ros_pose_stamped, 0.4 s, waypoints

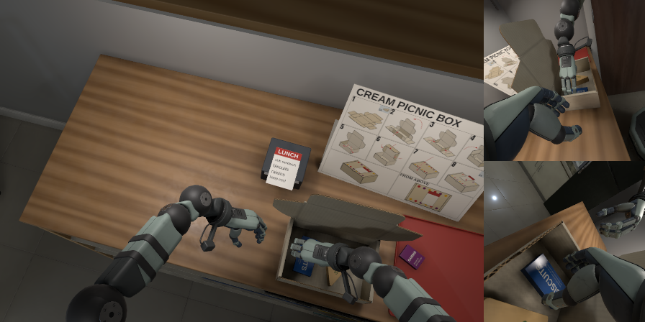R 538 10 915, 14 0 -99, 4 100 0, 65, tips 13 2 105, 17 84 106, 3 77 106, -11 77 102. L 521 173 998, -37 -21 -91, -50 87 0, 37, tips 13 -15 104, 18 -64 105, 3 -64 105, -10 -64 102. Base. Camera 353 148 1952, 36 9 -93, 25 -97 0
right_pose: {position: {x: 0.5382, y: 0.0102, z: 0.9146}, orientation: {x: 0.020, y: 0.997, z: -0.001, w: 0.069}}
right_gripper: {position: 0.0652}
right_thumb: {thumb_x: 0.0130, thumb_y: 0.0024, thumb_z: 0.1048}
right_index: {index_x: 0.0172, index_y: 0.0839, index_z: 0.1057}
right_middle: {middle_x: 0.0033, middle_y: 0.0766, middle_z: 0.1057}
right_ring: {ring_x: -0.0106, ring_y: 0.0774, ring_z: 0.1024}
left_pose: {position: {x: 0.5210, y: 0.1735, z: 0.9981}, orientation: {x: 0.250, y: -0.943, z: 0.056, w: 0.210}}
left_gripper: {position: 0.0366}
left_thumb: {thumb_x: 0.0129, thumb_y: -0.0149, thumb_z: 0.1042}
left_index: {index_x: 0.0176, index_y: -0.0639, index_z: 0.1050}
left_middle: {middle_x: 0.0030, middle_y: -0.0641, middle_z: 0.1053}
left_ring: {ring_x: -0.0103, ring_y: -0.0642, ring_z: 0.1019}
base: {forward: 0.0000, left: 0.0000, turn_left: 0.000}

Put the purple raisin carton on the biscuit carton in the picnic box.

right_pose: {position: {x: 0.5375, y: -0.0309, z: 0.9759}, orientation: {x: 0.092, y: 0.993, z: -0.007, w: 0.069}}
right_gripper: {position: 0.0661}
right_thumb: {thumb_x: 0.0131, thumb_y: 0.0018, thumb_z: 0.1047}
right_index: {index_x: 0.0172, index_y: 0.0818, index_z: 0.1057}
right_middle: {middle_x: 0.0033, middle_y: 0.0768, middle_z: 0.1057}
right_ring: {ring_x: -0.0105, ring_y: 0.0767, ring_z: 0.1023}
left_pose: {position: {x: 0.5206, y: 0.1732, z: 0.9989}, orientation: {x: 0.245, y: -0.945, z: 0.054, w: 0.210}}
left_gripper: {position: 0.0368}
left_thumb: {thumb_x: 0.0134, thumb_y: -0.0148, thumb_z: 0.1042}
left_index: {index_x: 0.0177, index_y: -0.0640, index_z: 0.1050}
left_middle: {middle_x: 0.0030, middle_y: -0.0643, middle_z: 0.1053}
left_ring: {ring_x: -0.0103, ring_y: -0.0641, ring_z: 0.1019}
base: {forward: -0.0001, left: -0.0004, turn_left: 0.000}
